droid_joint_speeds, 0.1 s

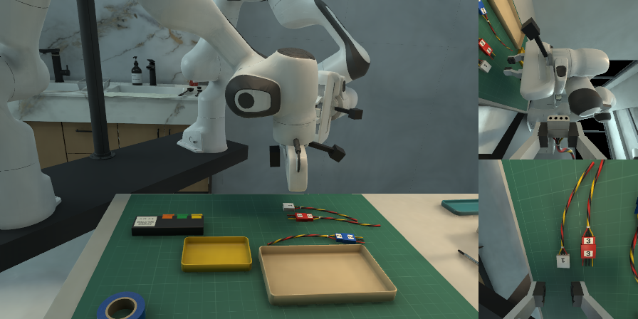R joints 24 31 8 107 9 37 -8, 612 1 78, 0 20 -98, 54 -83 -17, 29. L joints 15 18 -17 128 92 95 -55, 572 162 206, 0 -100 0, 0 0 100, 20. Camera 887 -614 370, -53 77 -35, 81 58 5

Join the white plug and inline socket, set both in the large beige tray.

[0.42, 0.19, -0.35, -0.24, -0.65, 0.29, 0.41, 0.63, 0.00, -0.01, 0.00, 0.01, 0.00, 0.00, 0.00, 1.00]
